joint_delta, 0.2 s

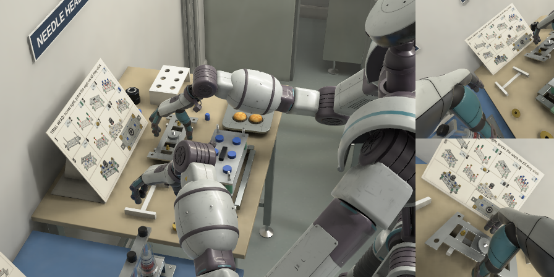R joints 36 30 -22 96 27 -73 17, 747 -250 43, 1 0 -100, 99 12 1, 98, tips 21 -2 153, 30 116 154, 6 117 154. L joints 45 48 -43 127 33 -87 51, 588 174 164, 0 1 -100, -100 7 0, 119, tips 22 14 152, 30 -130 153, 6 -130 155. Torso joints 554. Base. Camera 41 1201 1349, 28 -72 -64, -94 -35 -3

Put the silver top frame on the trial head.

R493498499494491513502484t500509500i500490500m500490500 Lt500500500i500500501m500499500 B500500500
